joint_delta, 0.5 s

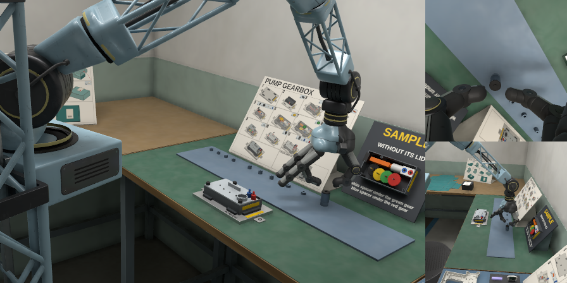R joints 49 55 31 90 -36 46 -126, 716 -350 68, 0 -1 -100, -55 84 -1, 29, tips 0 -28 158, 30 125 157, 0 25 160, -30 124 157. Torso joints 539. Camera -465 -759 579, 79 53 -32, 57 -82 5

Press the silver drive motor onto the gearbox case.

R493515492496494489505501t500500499i500500500m500500500r500500500
